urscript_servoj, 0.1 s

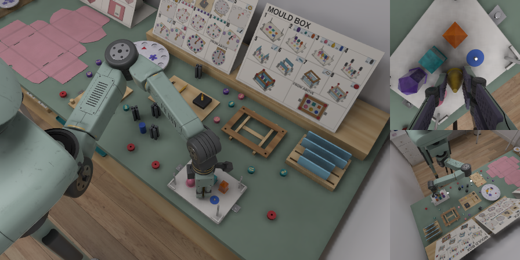R joints -22 104 89 130 79 82 -61, 488 -254 34, 0 0 -100, -73 -69 0, 26. Torso joints 617. Base. Camera 113 -516 987, 46 36 -81, 61 -79 0
servoj([-0.3793, 1.8136, 1.5474, 2.2727, 1.3723, 1.4338, -1.0701])
rq_move(200)
set_torso([0.617])
set_base([0.000, 0.000, 0.0000])

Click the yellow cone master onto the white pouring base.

servoj([-0.3789, 1.8128, 1.5483, 2.2716, 1.3725, 1.4337, -1.0688])
rq_move(255)
set_base([0.000, 0.000, 0.0002])
